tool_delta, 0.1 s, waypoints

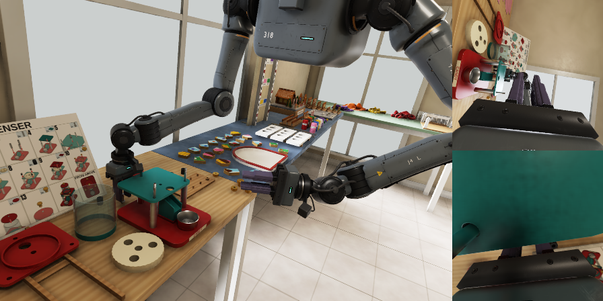R -287 516 845, 0 100 0, -50 0 -87, 28. L 90 312 641, -100 0 1, 0 -100 0, 20. Base. Camera 550, 4 35 94, 99 -12 0

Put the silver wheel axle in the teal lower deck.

R500500504501500500499 L500499500499500500500 B500500500
